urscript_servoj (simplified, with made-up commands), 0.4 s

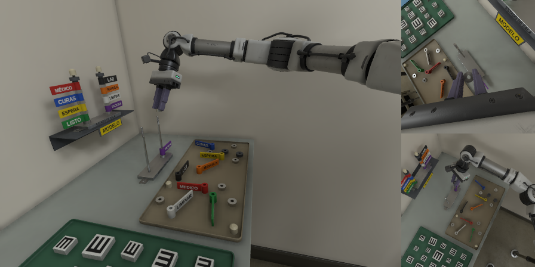R joints 24 93 -83 61 -65 86 -64, 866 169 218, -10 46 -88, 98 20 -1, 21. Torso joints 657. Camera 256 467 381, 73 -57 -38, -63 -78 -5
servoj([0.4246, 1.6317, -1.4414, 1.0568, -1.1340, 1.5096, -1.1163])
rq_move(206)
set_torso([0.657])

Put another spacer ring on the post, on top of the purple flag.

servoj([0.3953, 1.6159, -1.4633, 1.0017, -1.1660, 1.4512, -1.0652])
rq_move(255)
